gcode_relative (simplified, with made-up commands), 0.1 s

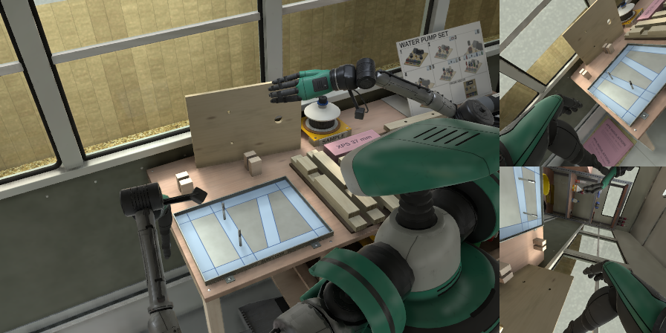R 590 -177 327, 90 -6 -44, 12 99 10, 96, tips 15 -12 123, 21 106 124, 4 106 125, -13 107 122, -28 104 102. L 468 341 227, 0 1 -100, -85 53 0, 96, tips 15 12 123, 21 -106 124, 4 -106 125, -13 -107 122, -28 -104 102. Base. Camera -221 646 950, 62 -50 -60, -66 -75 -6

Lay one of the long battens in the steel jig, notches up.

T1 G91 G1 X-12.7 Y-4.5 Z-26.9 A1.2 B8.4 C-0.8 S96.0
